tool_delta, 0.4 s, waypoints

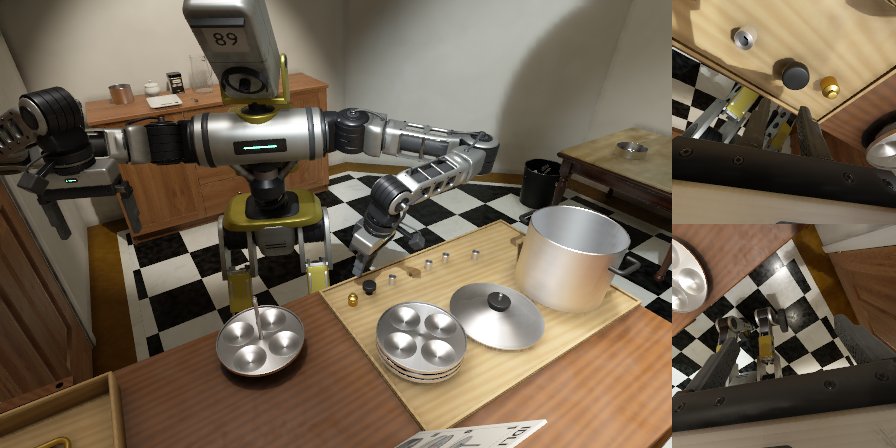R -424 380 575, 0 100 0, -99 0 -14, 110. L 52 566 687, -22 96 15, -61 -2 -79, 32. Base. Camera 638, -1 55 84, 100 2 0

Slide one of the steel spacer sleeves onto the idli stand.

R500500500500500500500 L546442486502487500500 B500500500
